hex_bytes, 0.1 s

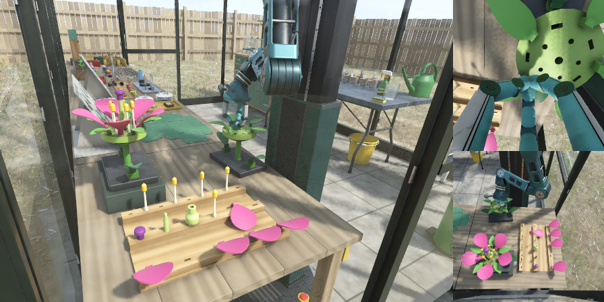R 48 330 956, -1 100 0, 98 0 20, 0, tips 0 -5 151, 5 3 152, -5 3 151. Base. Camera 509, 2 41 91, 100 -4 0

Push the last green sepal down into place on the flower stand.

80D800765800800800E4680073388D8E688D8F371A88D8F4800800800
